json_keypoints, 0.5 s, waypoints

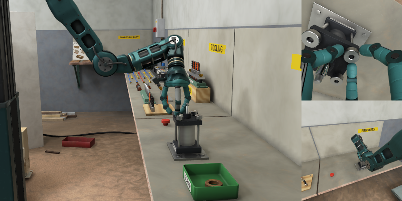R 512 -86 146, 0 0 -100, 14 99 0, 31, tips 0 -24 153, 20 12 152, -21 12 153. Base. Camera 192 -1298 433, 18 96 -20, 98 -18 -1
{"arm": {"points": [511.7, -85.6, 265.5, 508.0, -111.0, 145.6, 515.1, -60.8, 145.5], "thumb": [0.0, -23.6, 152.7], "index": [20.5, 11.8, 152.5], "middle": [-20.5, 11.8, 152.6]}, "base": [0.0, 0.0, 0.000]}

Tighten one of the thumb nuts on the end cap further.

{"arm": {"points": [511.9, -85.3, 265.6, 517.3, -110.5, 145.7, 505.6, -60.8, 145.6], "thumb": [0.0, -24.3, 152.6], "index": [20.7, 11.8, 152.4], "middle": [-20.3, 11.8, 152.2]}, "base": [0.1, 0.0, 0.000]}
